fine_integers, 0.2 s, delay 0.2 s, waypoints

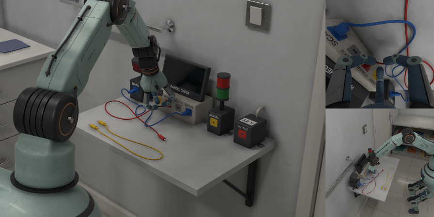R 632 64 832, 26 -8 -96, -24 96 -15, 19, tips 0 -18 133, 15 9 132, -15 9 132. Base. Camera -916 -806 1666, 79 44 -43, 49 -87 1
63182,6360,83161,-3742,28587,-1730,1901,0,-1770,13252,1491,858,13236,-1497,927,13246,0,0,0

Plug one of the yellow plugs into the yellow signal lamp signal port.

60096,7592,85464,-3742,28596,-1757,1964,0,-1723,13261,1568,898,13257,-1525,863,13245,54,2,-1
